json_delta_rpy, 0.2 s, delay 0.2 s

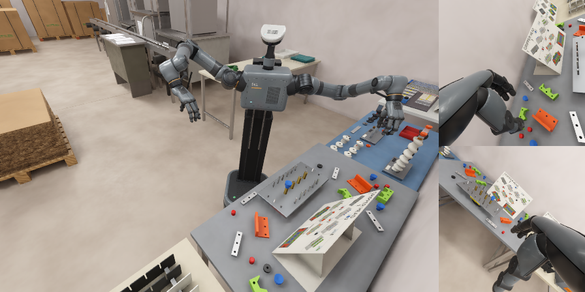R 452 -380 406, 1 1 -100, 58 82 1, 96, tips 17 -13 122, 29 106 123, 6 107 125, -18 107 121. L 352 578 365, 0 0 -100, -100 -4 0, 48, tips 17 -14 124, 26 -79 125, 6 -79 125, -13 -40 67. Base. Camera 1324 -111 898, -79 -10 -61, -15 99 2

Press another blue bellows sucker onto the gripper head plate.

{"left": {"position": {"x": -3.0, "y": 21.9, "z": -41.2}}}
